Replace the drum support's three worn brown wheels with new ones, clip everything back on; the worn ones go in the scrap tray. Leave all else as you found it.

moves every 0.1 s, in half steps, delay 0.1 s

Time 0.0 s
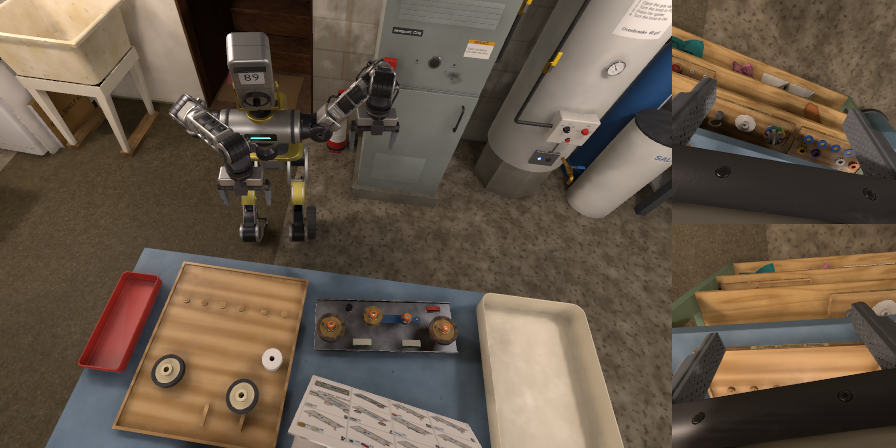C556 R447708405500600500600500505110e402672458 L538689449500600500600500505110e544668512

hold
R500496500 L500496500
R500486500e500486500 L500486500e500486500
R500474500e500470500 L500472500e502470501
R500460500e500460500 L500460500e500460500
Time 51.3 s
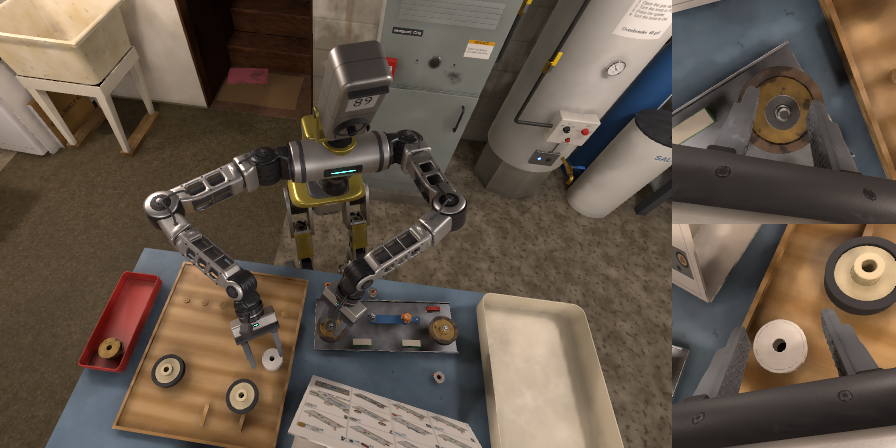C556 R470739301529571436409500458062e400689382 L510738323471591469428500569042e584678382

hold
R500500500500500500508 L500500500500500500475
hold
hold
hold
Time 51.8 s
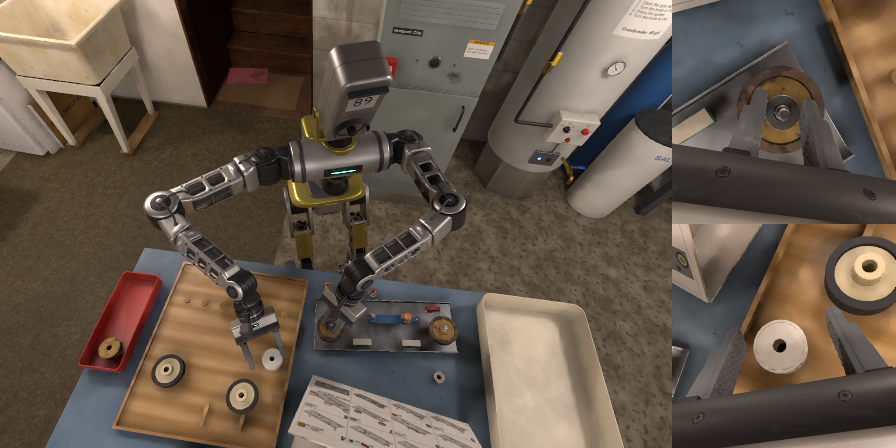C556 R470739301529571436409500458070e400689382 L510738323471591469428500569029e584678382

L500498500
R507496504 L500484500
R512494507 L501472503
R510514506 L499472516500504500500
R507538504 L496480536502508501500e515478510
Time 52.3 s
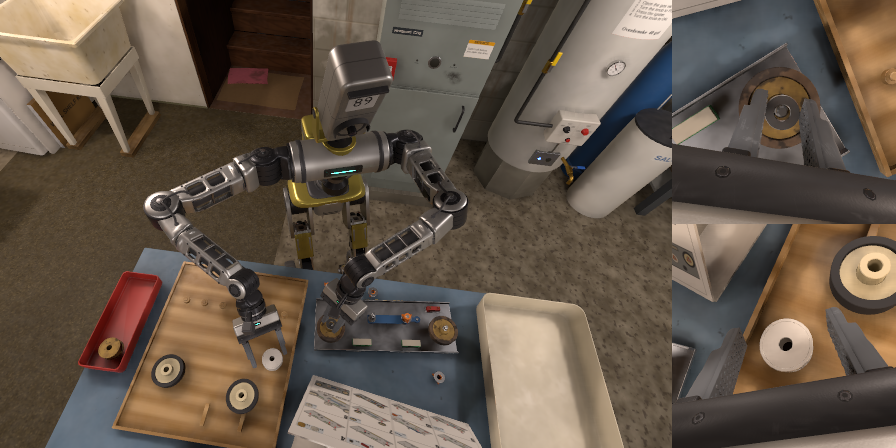C556 R472739302529571436409500458070e400689381 L510734324471590469428501569029e584676382

R503542502 L494504562502516501500
R502530501 L493526586500522500500
R500514500 L493536597500526500500
L492536599500526500500
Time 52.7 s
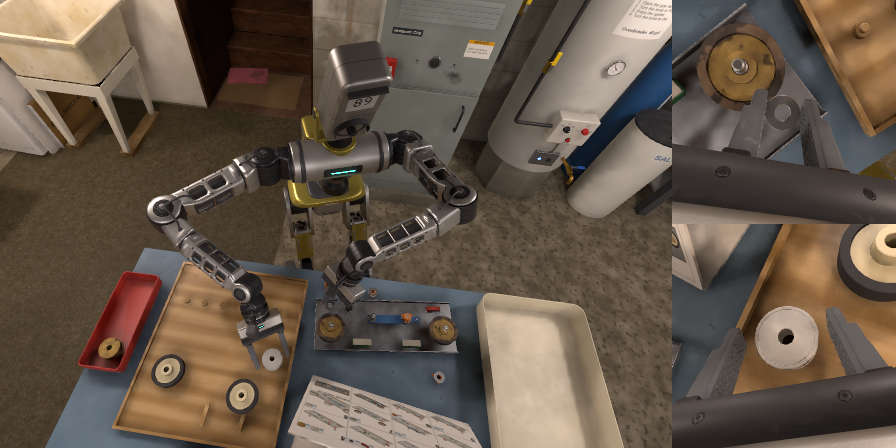C556 R473746302529571436409500458070e401691380 L509737339467590473438500578029e590673385

L492536592502524501500
R500500500 L493534578503520499500
L497538550501512498500
L497540519500506500500
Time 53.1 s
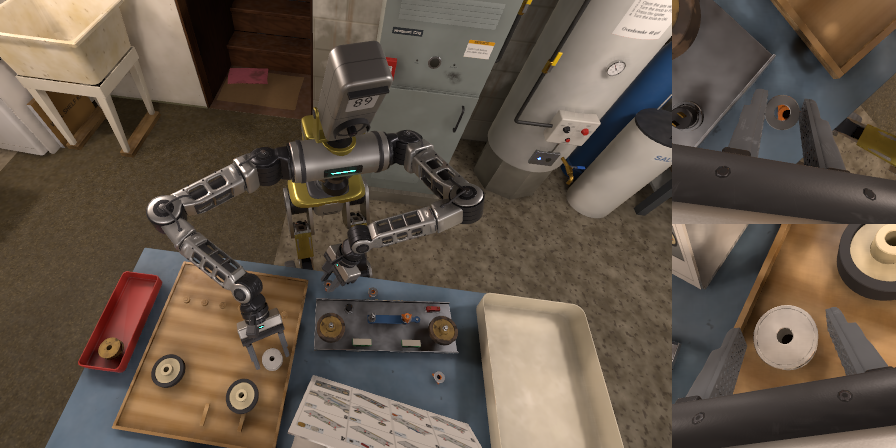C556 R473747302529571436409500458070e401692380 L507744358463591479452500588029e595675386

L500534504
L500522500e495506497
L500510500
hold
